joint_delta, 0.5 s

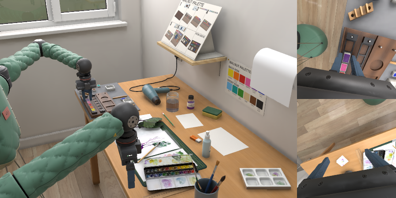R joints 98 85 -82 109 96 -105 25, 608 -608 190, 0 0 -100, 0 100 0, 110. L joints 94 74 -94 136 91 -89 -19, 529 324 44, -1 0 -100, 99 16 -1, 27. Torso joints 451. Base. Camera 483 -1450 857, 21 88 -43, 97 -24 -2

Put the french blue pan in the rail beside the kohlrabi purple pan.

L510492517487520483419499
